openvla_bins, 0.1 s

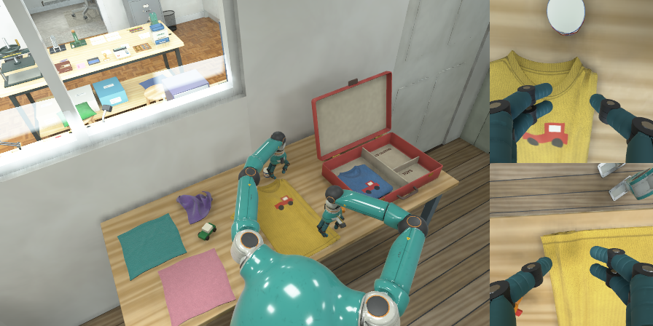R 377 294 1488, 10 73 68, -88 38 -27, 44, tips 0 -31 145, 12 30 146, -12 30 146. L 178 55 1782, 8 73 68, 88 -37 29, 44, tips 0 31 146, 12 -30 147, -12 -30 146. Base. Camera 1334, -9 -74 -67

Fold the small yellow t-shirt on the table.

119 125 120 128 128 128 89 128 128 128 128 128 128 128 128 128 120 125 121 128 128 128 89 128 128 128 128 128 128 128 128 128 128 128 128
